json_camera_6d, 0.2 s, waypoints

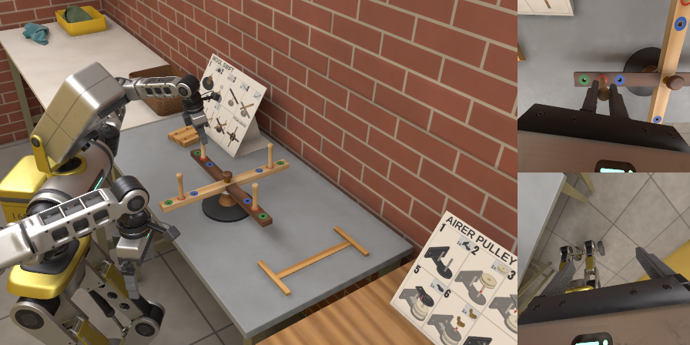R -253 217 1121, -1 83 56, -10 56 -83, 110. L -193 -116 1800, 17 78 60, 35 53 -77, 19. Base. Camera 1093, 1 -83 -56
{"right": {"position": [-0.253, 0.217, 1.121], "rotation": [0.995, 0.062, -0.076, -0.098, 0.555, -0.826], "gripper": 0.110}, "left": {"position": [-0.193, -0.116, 1.800], "rotation": [0.921, -0.344, 0.186, 0.353, 0.525, -0.775], "gripper": 0.019}, "base": [0.000, 0.000, 0.000]}

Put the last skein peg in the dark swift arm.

{"right": {"position": [-0.252, 0.217, 1.121], "rotation": [0.995, 0.062, -0.076, -0.098, 0.555, -0.826], "gripper": 0.110}, "left": {"position": [-0.193, -0.112, 1.803], "rotation": [0.921, -0.343, 0.186, 0.352, 0.526, -0.774], "gripper": 0.000}, "base": [0.000, 0.000, 0.000]}
